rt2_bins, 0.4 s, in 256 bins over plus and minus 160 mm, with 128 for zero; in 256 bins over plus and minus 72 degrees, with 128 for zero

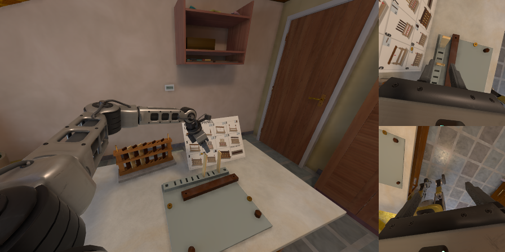R 320 -220 411, 0 0 -100, 0 -100 0, 110. L 574 329 218, 39 -24 -89, -53 -85 0, 37. Base. Head 39 25. Camera 112 58 584, 70 57 -42, 63 -78 0

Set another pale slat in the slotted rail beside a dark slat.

0 128 128 128 128 128 128 0 129 127 123 128 128 128 170 128 128 128 128 128
